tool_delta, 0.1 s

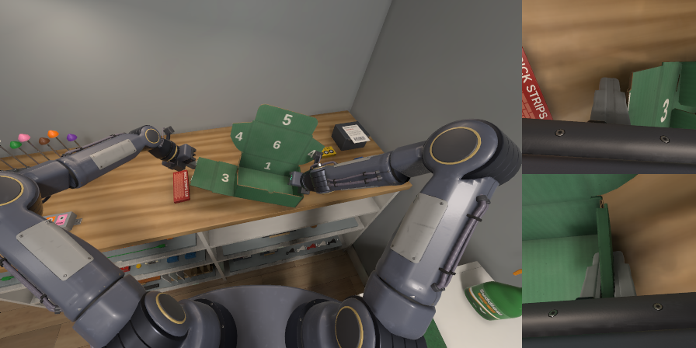R 135 648 498, -21 79 57, 96 28 -3, 9. L -234 588 520, 48 84 24, 87 -49 -4, 0. Base. Head 0 50. Camera 673, 0 77 64, 100 0 0

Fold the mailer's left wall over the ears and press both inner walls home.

R499501506496503498491 L500525500496500499530 B500500500
